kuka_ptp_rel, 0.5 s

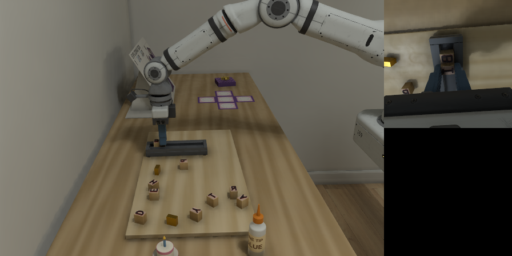R joints 11 63 61 0 57 -12, 749 -131 63, -1 0 -100, 3 -100 0, 23. Torso joints 543. Base. Camera 644 884 543, 1 -92 -40, -100 0 -2

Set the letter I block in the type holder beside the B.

PTP_REL {A1 0.02, A2 0.90, A3 -0.58, A4 0.00, A5 -0.30, A6 -0.02}
GRIP(13.1)
